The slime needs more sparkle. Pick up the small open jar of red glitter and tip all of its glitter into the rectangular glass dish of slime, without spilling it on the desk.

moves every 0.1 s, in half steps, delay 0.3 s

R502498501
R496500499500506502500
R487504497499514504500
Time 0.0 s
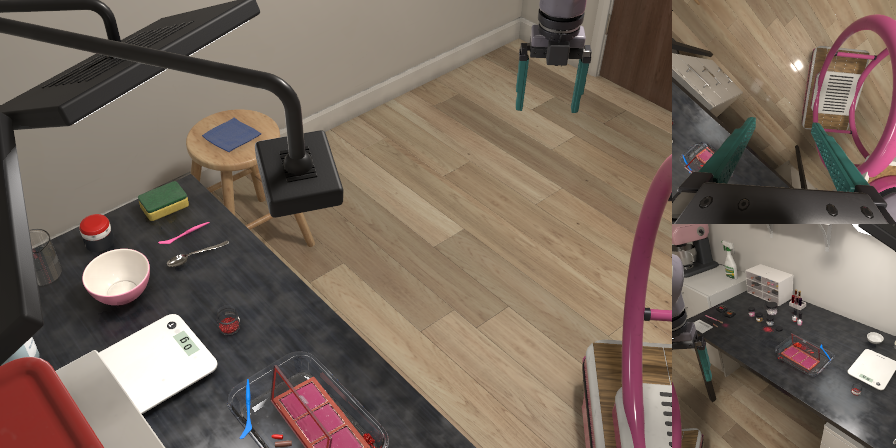C542 R579704544500600500599500487080e638590484

R473508492498524507500
R461512491496536509500
R449518486495548512500
R440524484493556514500
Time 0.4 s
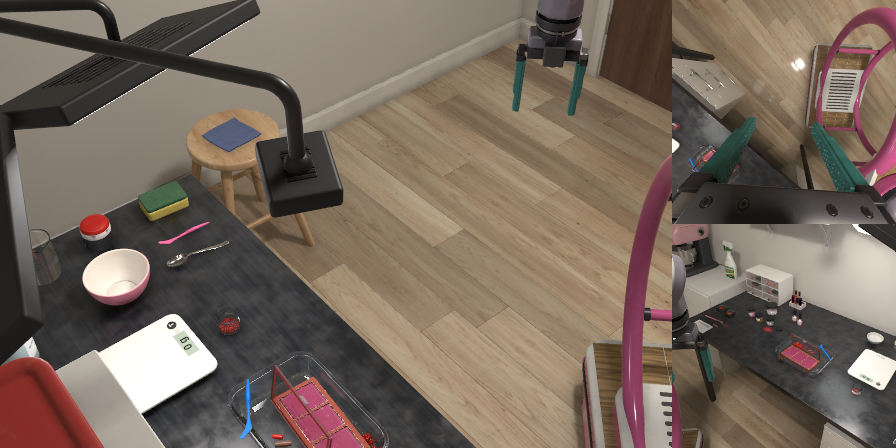C542 R577705543498600500598502480080e637590485

R436524483491558515500
R437526485491558515500
R438526484489558513500
R438528484487558514500
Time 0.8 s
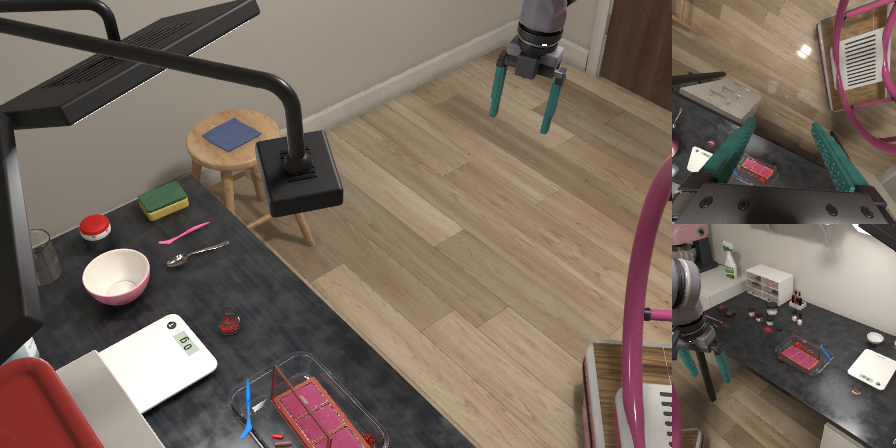C542 R566709540489599498584508447080e633592486

R438528484485558514500
R438528484483558514500
R438528484482558513500
R438530484481556513500
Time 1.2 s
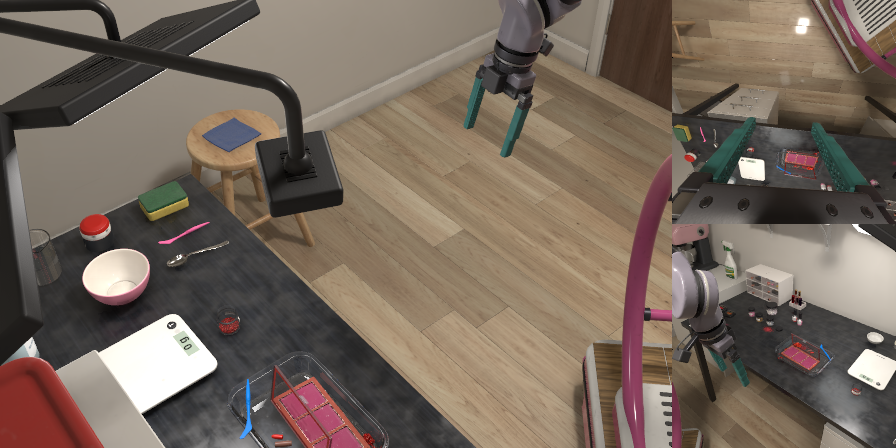C542 R552715536479598496554508416080e625595487

R440532484479556513500
R441532486476556512500
R440532484476554512500
R441532486474554512500
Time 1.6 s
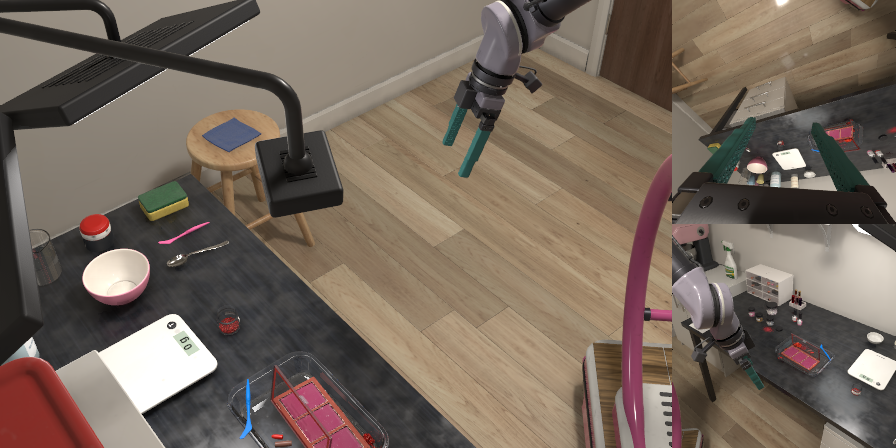C542 R539722533468595493515498401080e618599488

R442532483472554513500
R443532485472554511500
R442532483469552510500
R443534485467550510500e472534527
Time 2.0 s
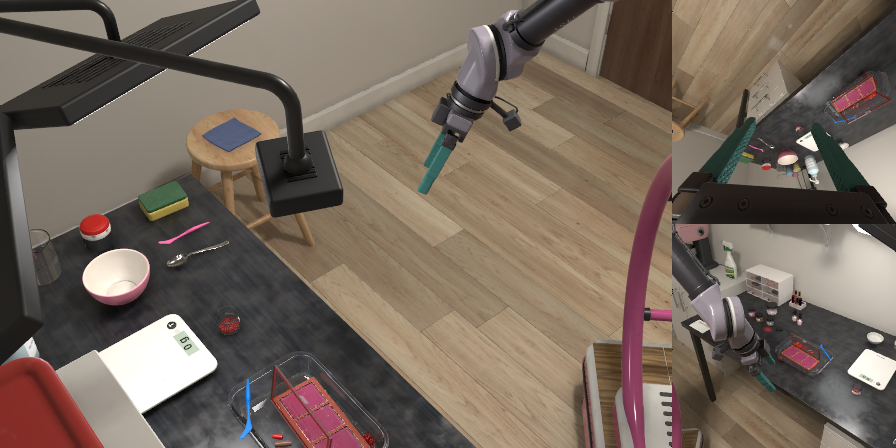C542 R526729529458590491476479405080e610605491

R443536487467550510500
R445534487466550510500
R442534483464548511500
R445534487464548511500
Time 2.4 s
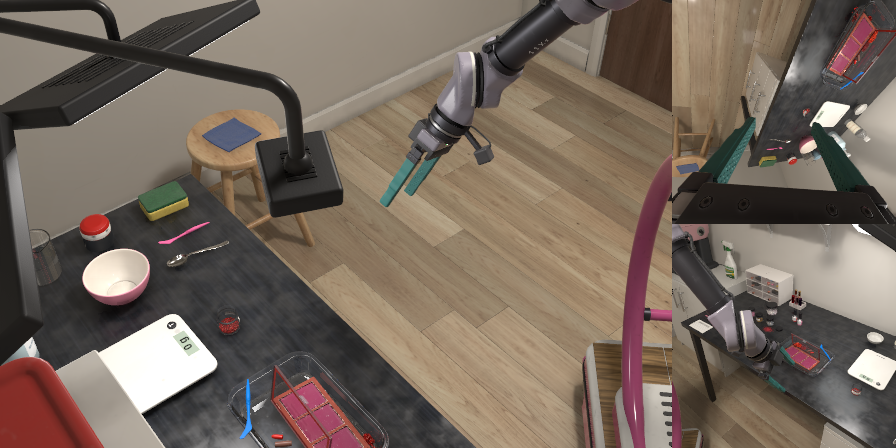C542 R513737526449585489445458428080e603611494

R445536485463548509500
R445536487461546509500
R445536487459544510500
R446536489457544508500
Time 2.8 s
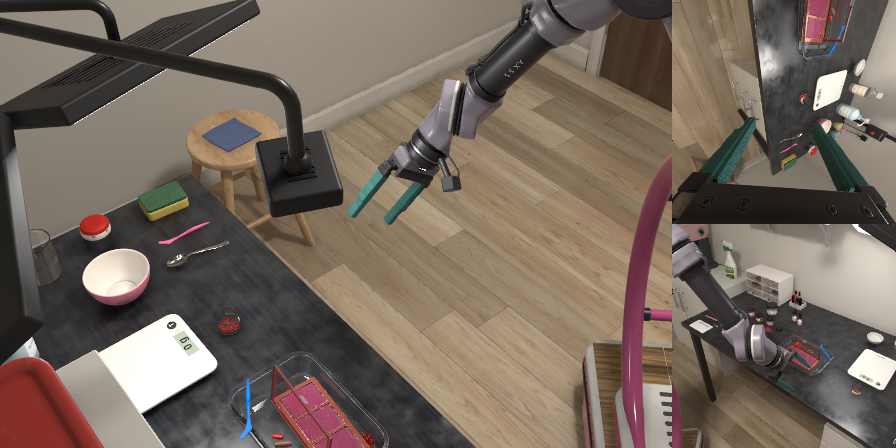C542 R501745522439578488429439464080e597620500

R445538485457542508500
R445538485455540509500e471560524
R447538486455540509500e473562523
R448538490454540507500e472564521
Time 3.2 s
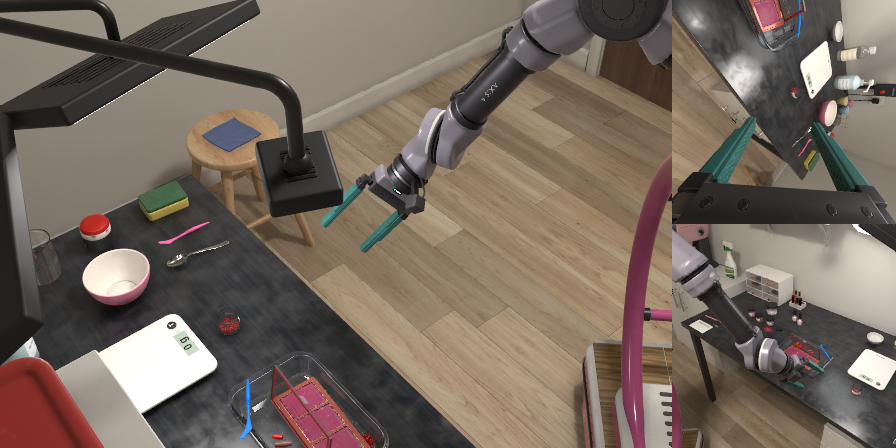C542 R488755519430570486428431514080e588633505

R450538488452538507500
R450538488450536508500
R450540488450534508500
R450540488449534508500
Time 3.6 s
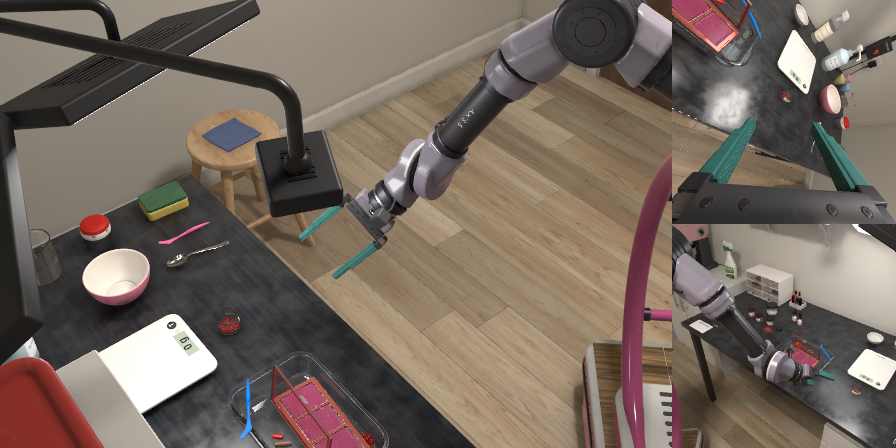C542 R478762516424563485439438550080e584643509

R452542489448532507500e486586526
R452542489448530507500e490590525
R454540491450528506500e491588521
R461536491456524507500e493582514
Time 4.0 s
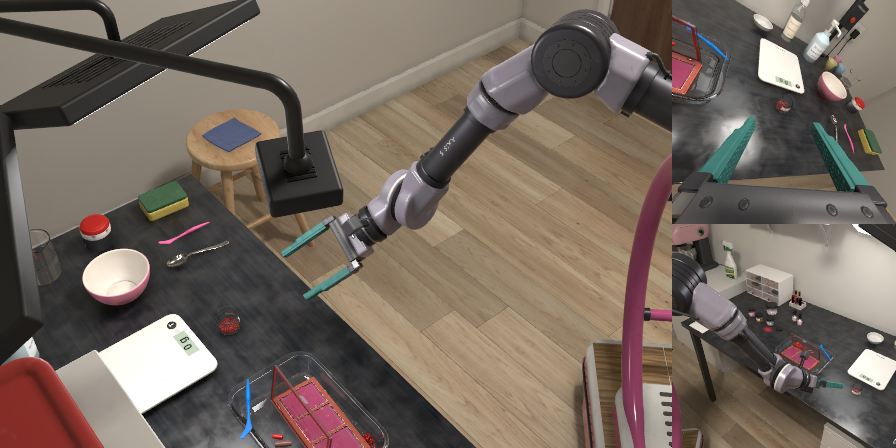C542 R467771513417553483459461582080e579658513

R472528496466518504500
R483518496474512504500
R491508496484506504500
R498502499494502501500
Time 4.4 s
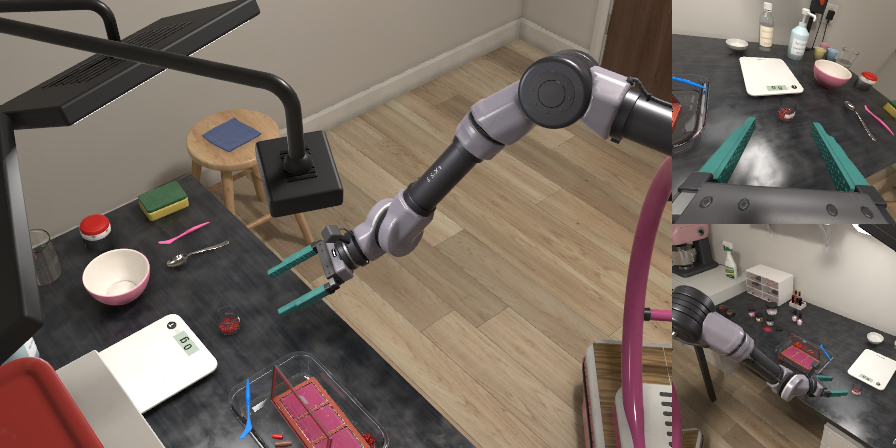C542 R457780511412545483477491597080e577676517

hold
hold
hold
hold
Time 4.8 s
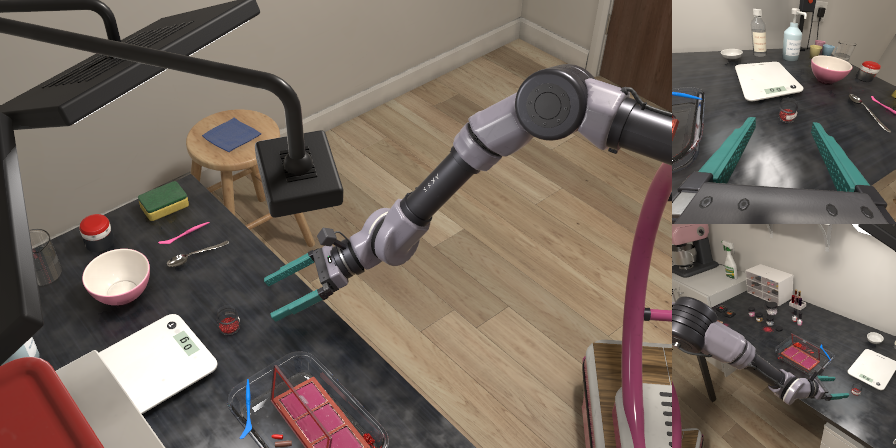C542 R455782511411542482480500598080e577683518

hold
R502494500
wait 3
R492504500
R477514499
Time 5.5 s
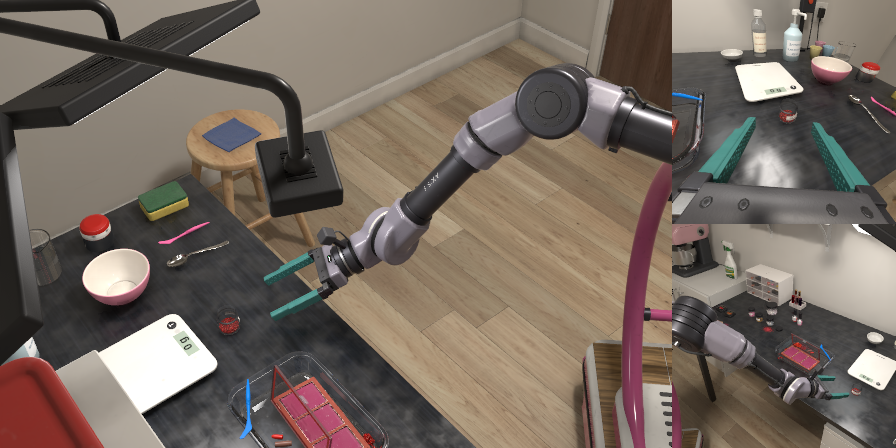C542 R455782511411542482480500598080e577682518

R456526498
R442534500
R436536497500502500500
R437534495
R441528494
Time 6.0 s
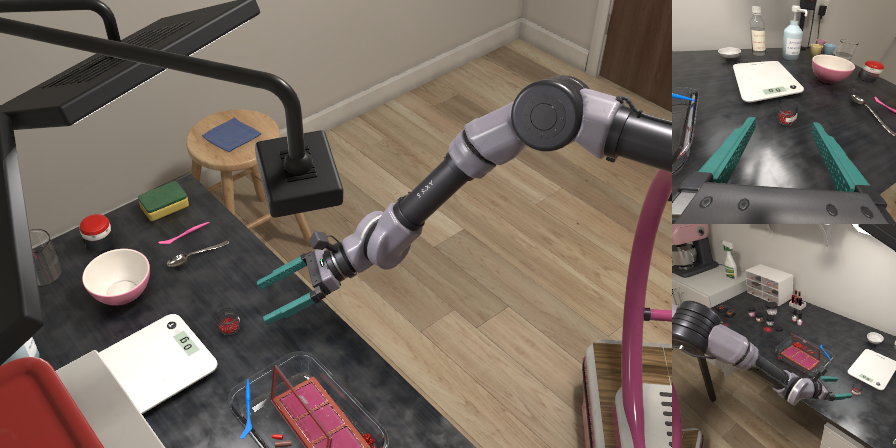C542 R450785510411542482480500598080e575688516

R451522493
R466514494
R481506496
R491500498
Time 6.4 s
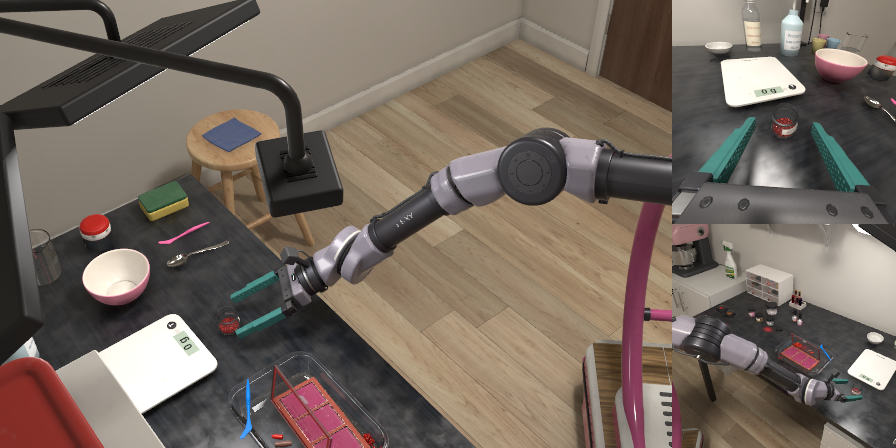C542 R437793509411542482481500598080e570707505

hold
hold
R502496500500500500493
hold
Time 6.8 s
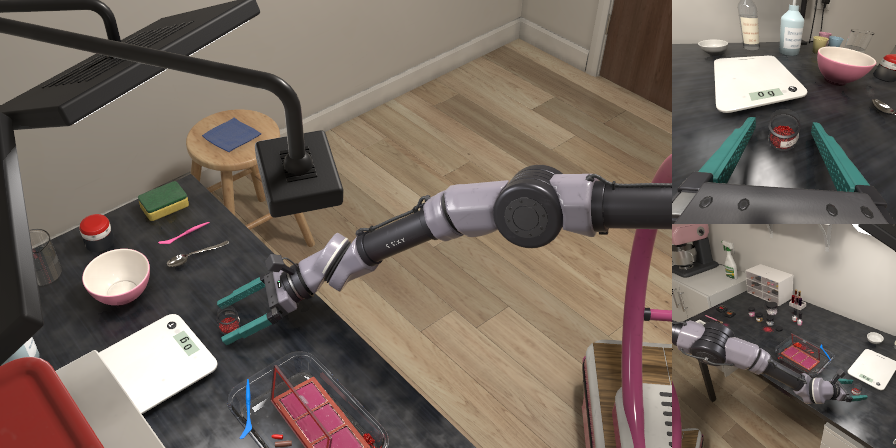C542 R431795508411542482481500598080e568717496

hold
R504496501500500500493
hold
R504496501500500502493
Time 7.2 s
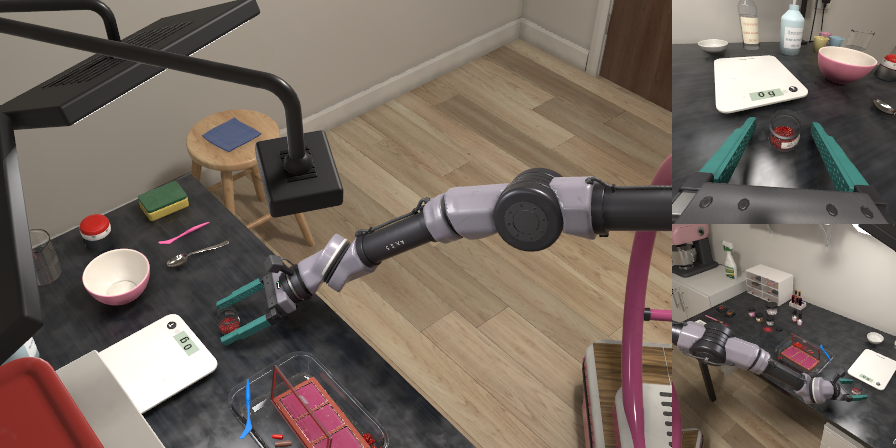C542 R431795508411542482481500598073e568718496

hold
R502496500500500500493
hold
R502496500500500500493
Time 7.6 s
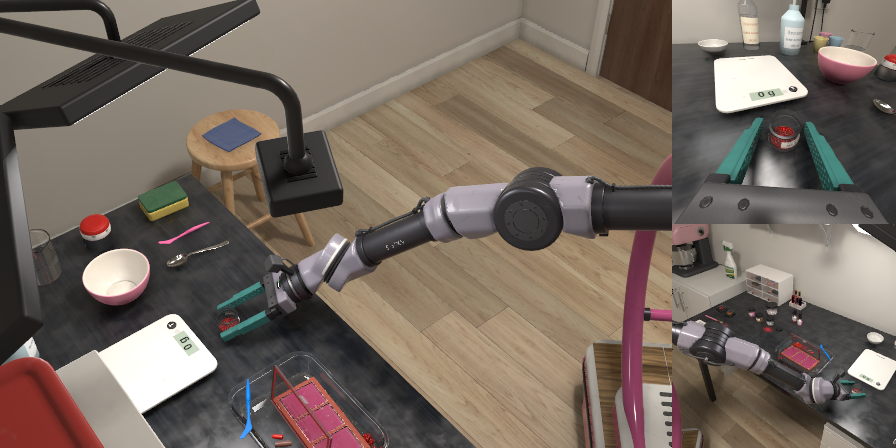C542 R432795508411542483481500598059e568717496

hold
R504496501500500500493
R504496499
R504496499500500500493
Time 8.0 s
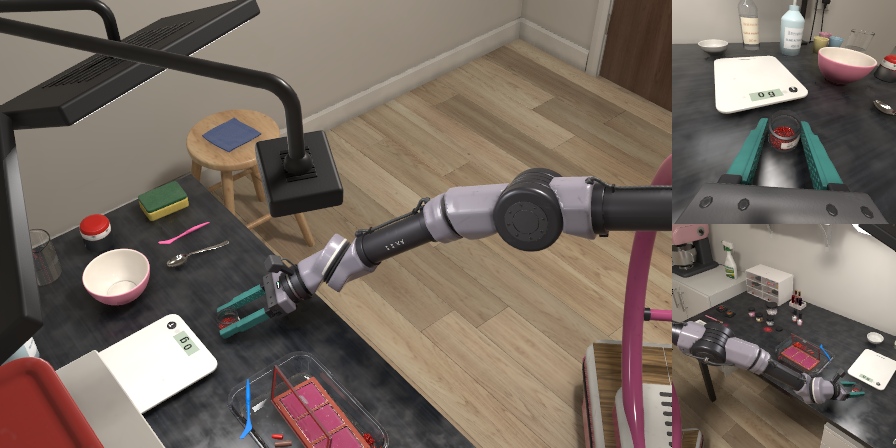C542 R431795508411542483481500598045e568718496

hold
hold
hold
hold
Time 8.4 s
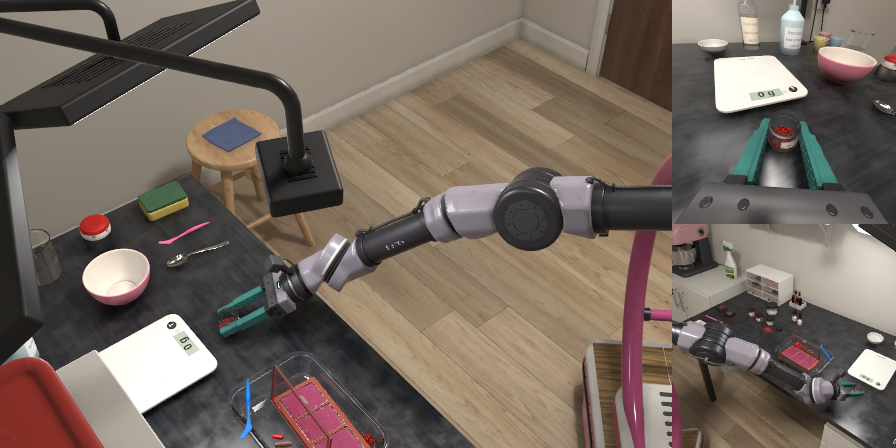C542 R431795508411542483481500598038e568717496

hold
hold
R504496501
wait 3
R504486499
R504474499
R508450498
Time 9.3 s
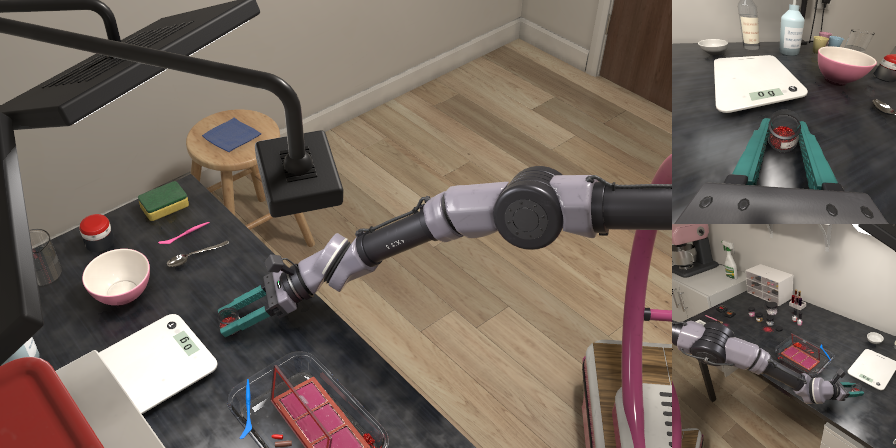C542 R432795508411542483481500598038e568717496

R513430493500496500500
R526406481500484500500
R543398465500472498500
R564402451500462498500
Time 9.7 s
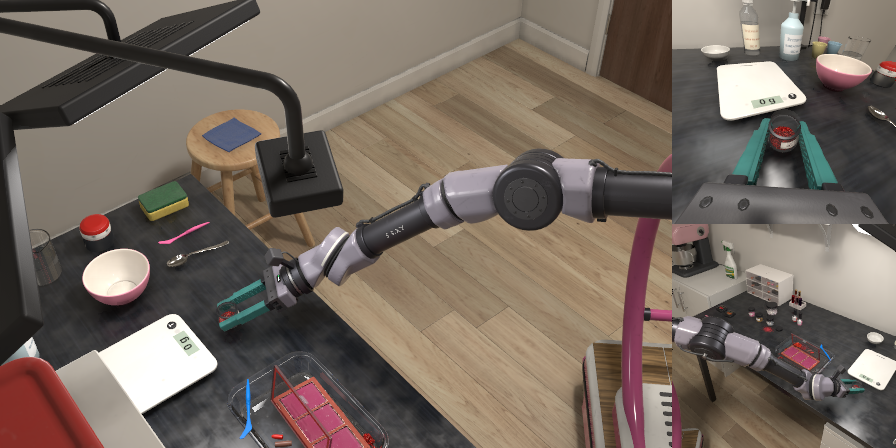C542 R432788508411542483481500598038e568710499

R580422439500458498500
R581448437498464500500e525422527
R573470445498474500500e525446525
R556486458498484500500
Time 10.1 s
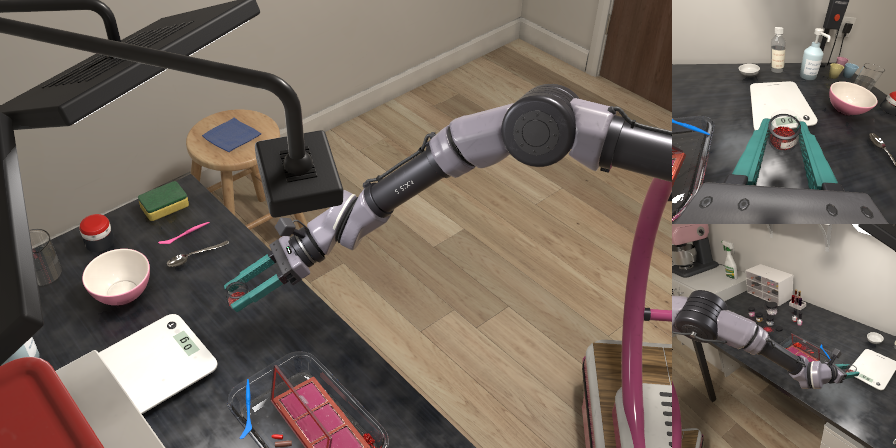C542 R442769500416542465462500592038e570685507

R538494472
R521498485
R507496496500498500500
hold
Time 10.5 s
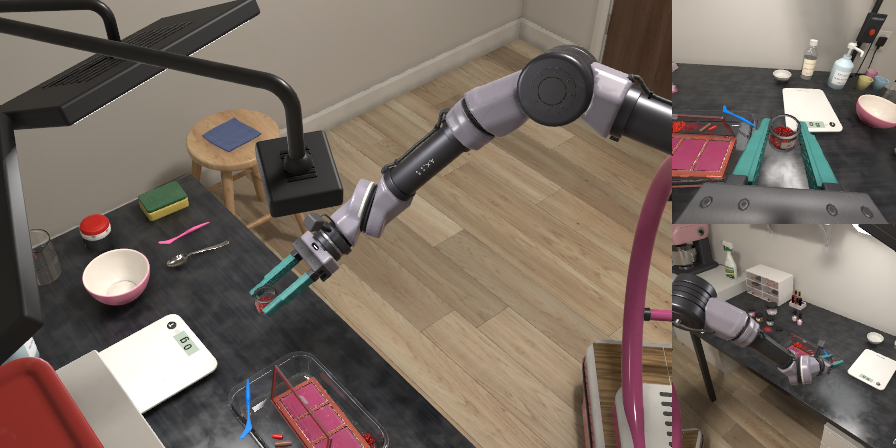C542 R455764490423542452448500585038e575671512

hold
hold
hold
R502498501
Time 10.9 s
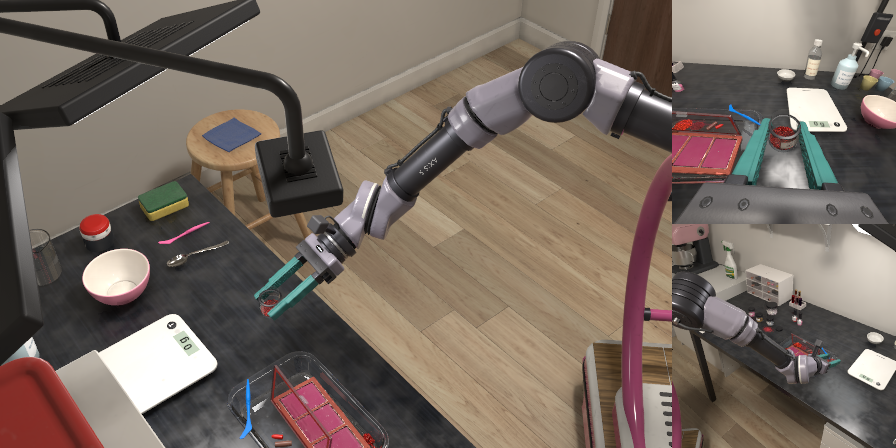C542 R456764489423542452447500585038e576670513

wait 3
R496496493507496504500
R491496482515492511500
R483496465526486521500
R479498458533482527500
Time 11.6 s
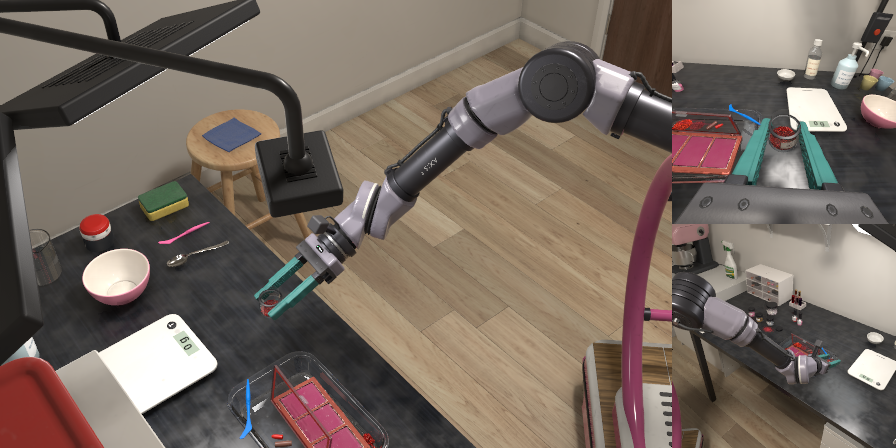C542 R456764489423542452447500585038e576670513

R477496448541478531500
R477496448545476534500
R477494450548474538500
R481496455548476538500
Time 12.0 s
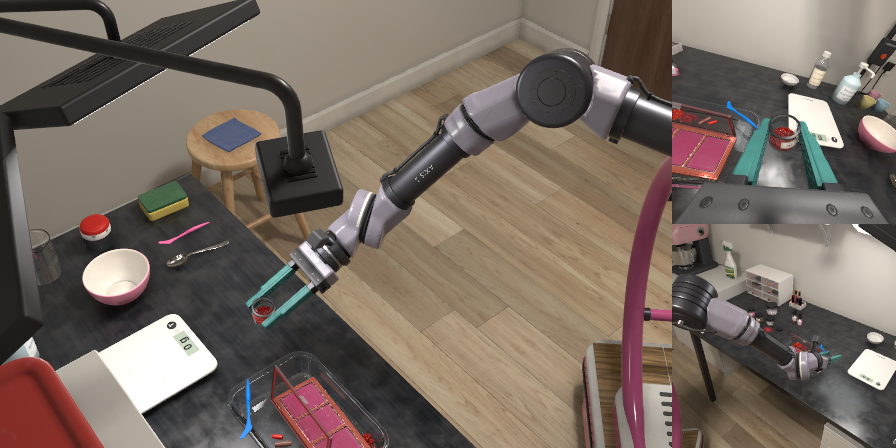C542 R453763483422540451441479578038e574672511

R486498458548476538500e496530501
R489496462548478538500e496530501
R492498467549478540500e496528501
R492496469551478539500e498524499
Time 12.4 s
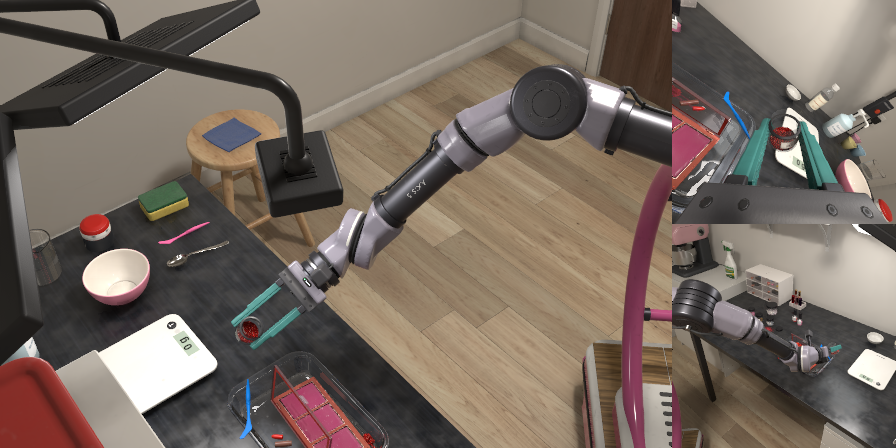C542 R448763472421536450439441553038e572677509

R496496474550480537500
R499496478548480538500
R504498481548480538500
R504498485546482536500
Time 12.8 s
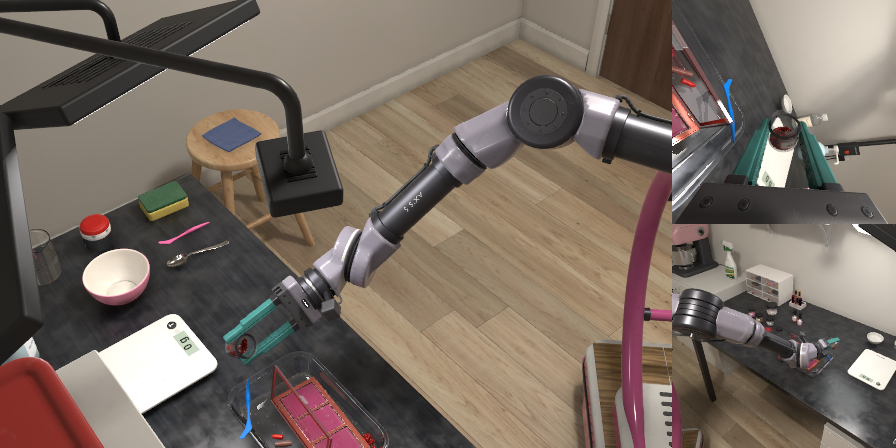C542 R445763465420532450455413517038e572682509

R505498488543484533500
R506496490541486531500
R508498492536488528500
R506498492531490525500
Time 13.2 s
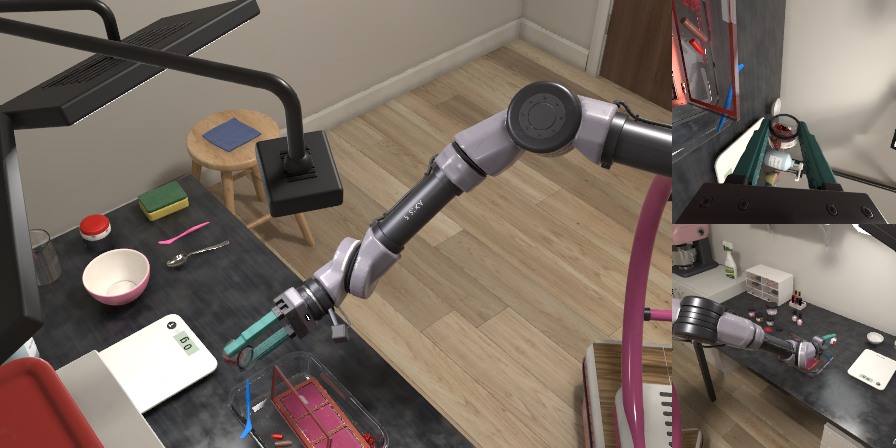C542 R445763460419528449480404480038e572686511

R504496493528492522500
R504496493528492520500e503512505
R507498494525492519500
R506498492523492519500
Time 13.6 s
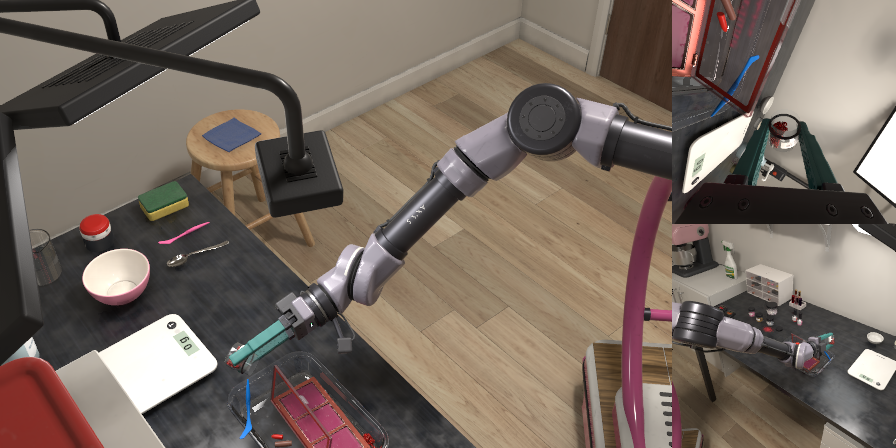C542 R446764458418524448502411455038e573688512

R506498492523494519500
R505498495525494519500
R505498495525494519500
R504496493523494519500
